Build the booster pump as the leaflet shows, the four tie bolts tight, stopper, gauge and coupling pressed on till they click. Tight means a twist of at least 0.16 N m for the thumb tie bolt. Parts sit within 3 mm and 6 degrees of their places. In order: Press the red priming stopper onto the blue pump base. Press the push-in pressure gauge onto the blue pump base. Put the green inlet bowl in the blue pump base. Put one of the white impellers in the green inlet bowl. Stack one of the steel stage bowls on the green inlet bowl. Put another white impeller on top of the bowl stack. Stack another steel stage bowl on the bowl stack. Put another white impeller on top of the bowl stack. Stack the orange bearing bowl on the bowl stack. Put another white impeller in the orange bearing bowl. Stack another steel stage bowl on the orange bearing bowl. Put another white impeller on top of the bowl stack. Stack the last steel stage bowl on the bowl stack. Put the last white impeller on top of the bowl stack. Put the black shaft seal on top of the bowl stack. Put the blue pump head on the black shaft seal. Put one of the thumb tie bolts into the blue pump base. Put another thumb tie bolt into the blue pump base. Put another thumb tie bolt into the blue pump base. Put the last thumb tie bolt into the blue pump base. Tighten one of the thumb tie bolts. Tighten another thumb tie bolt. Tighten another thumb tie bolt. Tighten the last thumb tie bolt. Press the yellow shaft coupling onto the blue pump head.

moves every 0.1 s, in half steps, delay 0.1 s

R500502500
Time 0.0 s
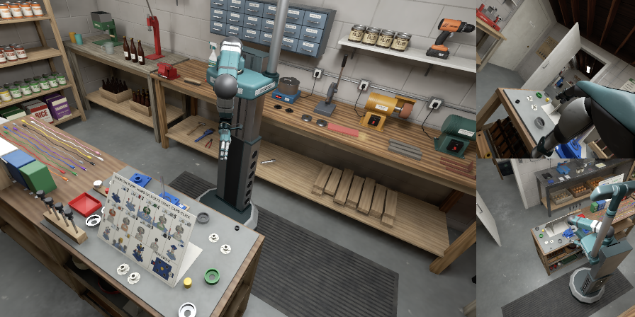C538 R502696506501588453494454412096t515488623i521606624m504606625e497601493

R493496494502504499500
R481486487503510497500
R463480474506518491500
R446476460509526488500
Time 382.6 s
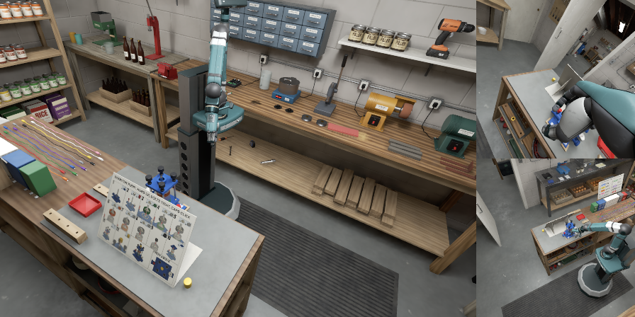C538 R490672499511599498487500401019t515523624i515571625m507543574e484578606

B492499561
B492499557
B493499553
B494499547
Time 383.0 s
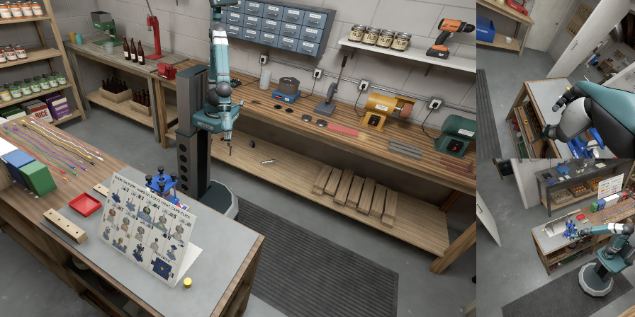C538 R506672506511599500505500400019t515523624i515571625m507543574e481578610

R500502500 B494499543
B495499538
R498502500 B496499533
B497499528
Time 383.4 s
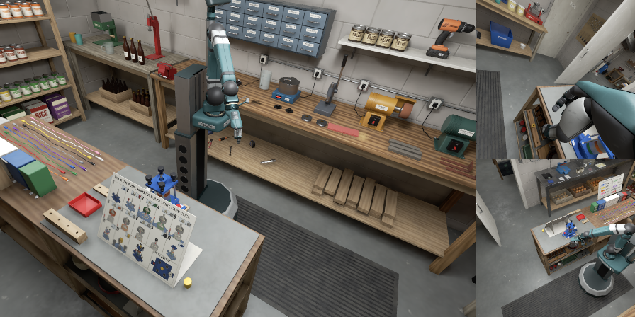C538 R516672513511599501517500401019t515523624i515571625m507543574e479578613

B497499523
B498499518
R498502500 B498499512
B499499507
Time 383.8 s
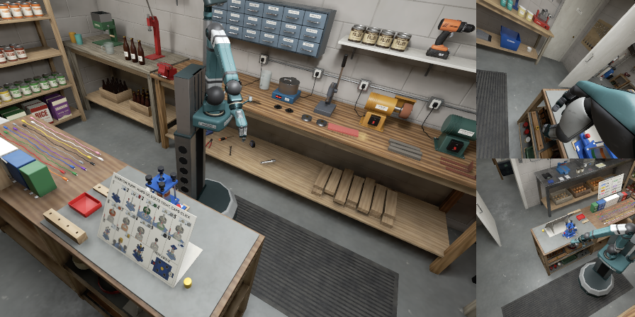C538 R521672516510599502523500403019t515523624i515571625m507543574e478578614

B502499500
B508499494
B516499487
B524499482
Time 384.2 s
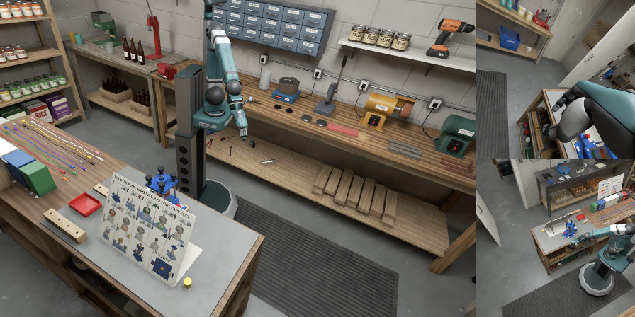C538 R522672515510599502522500402019t515523624i515571625m507543574e479578614

B532499477
B540499472
B548498465
B554498459
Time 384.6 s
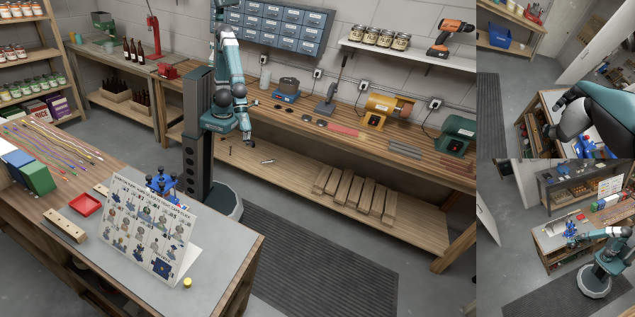C538 R527672506511599501513500401019t515523624i515571625m507543574e491578609

R500504498 B559498454
B563497450
B567497445
B569497444
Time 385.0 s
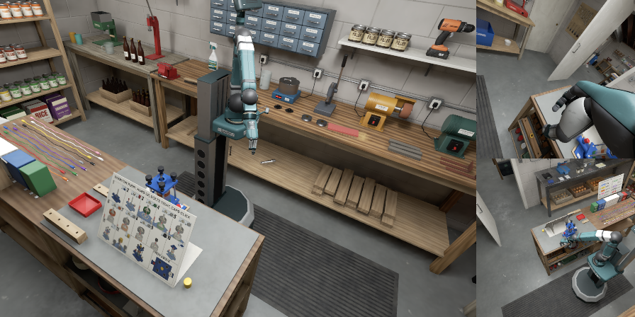C538 R534672489510599499498500400019t515523624i515571625m507543574e514578597

R499502498 B571497441
R499502498500500500500 B571496439
B571496439
B570497441
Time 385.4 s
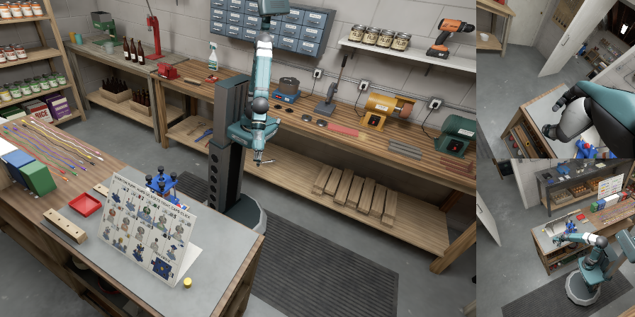C538 R539672468510599497480500402019t515523624i515571625m507543574e538578577

B568497444
B565497445
B559497449
B554498453
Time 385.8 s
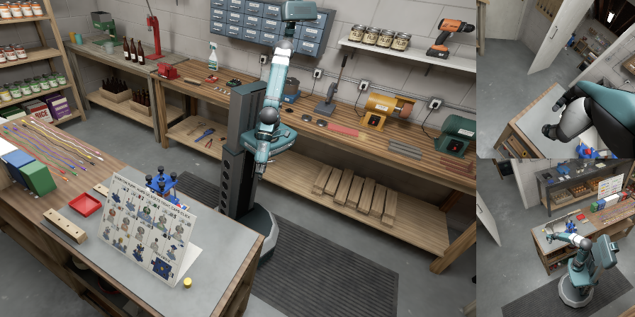C538 R541672447510599496464500407019t515523624i515571625m507543574e559578555

B549498459
B542499464
B535499470
B526499477
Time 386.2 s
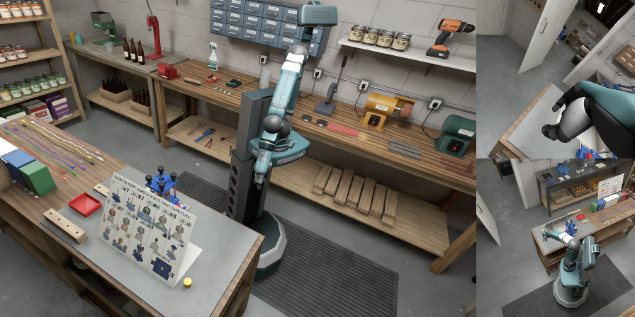C538 R540672432509599495453500412019t515523624i515571625m507543574e571578537

B518499485
R501502502 B510500492
hold
R500502502
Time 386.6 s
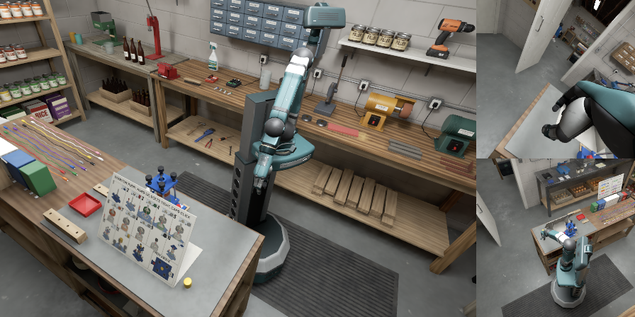C538 R540672427509599495450500413019t515523624i515571625m507543574e575578529

hold
hold
hold
hold
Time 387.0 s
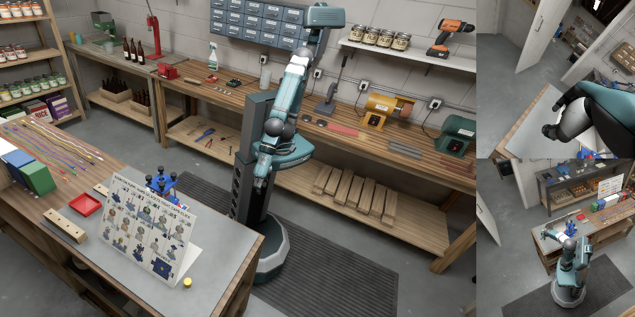C538 R539672428509599494450500413019t515523624i515571625m507543574e575578529

hold
hold
hold
R487516486501496504500t500495500i500504500
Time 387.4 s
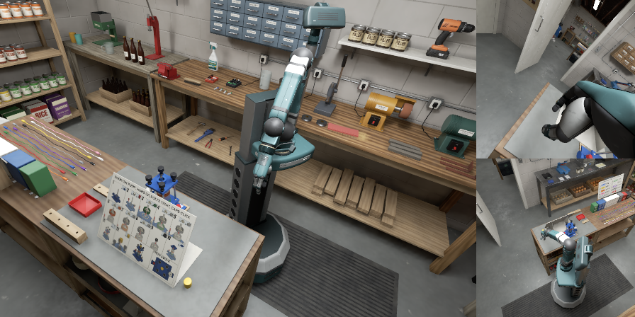C538 R539672428509599494450500414019t515523624i515571625m507543574e575578529

R470534472502492509500
R454552454503488513500
R444564445502486517500
R439568439501484519500
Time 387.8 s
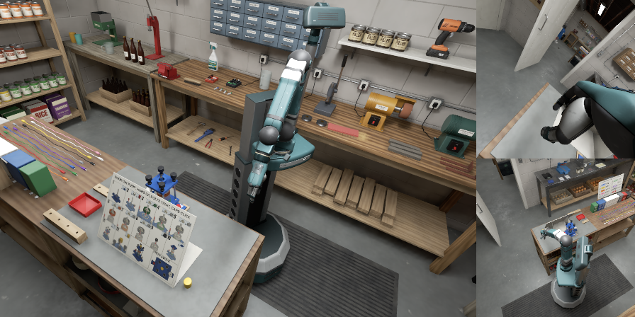C538 R532679421502600496456498410025t515519624i515575625m507543574e571578519

R437570439501484519500
R435570439503482521500
R435572439503482521500
R437572439503482521500
